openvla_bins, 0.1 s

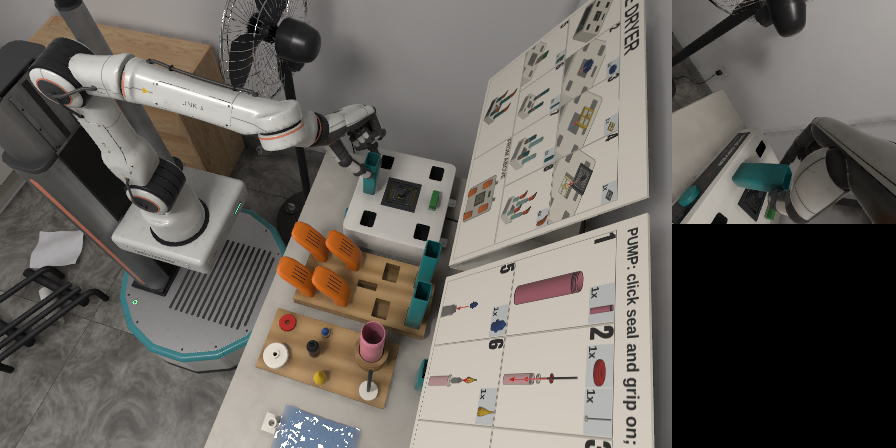R 79 -144 1033, 59 55 59, 33 -83 45, 22, tips 21 36 177, 22 95 178, 9 64 89, -15 61 79, -31 60 72. Base. Camera 979, -4 -50 -87

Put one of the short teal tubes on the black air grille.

128 128 128 128 128 128 44 129 127 128 128 128 128 128 128 128 128 128 128 128 128 128 128 128 128
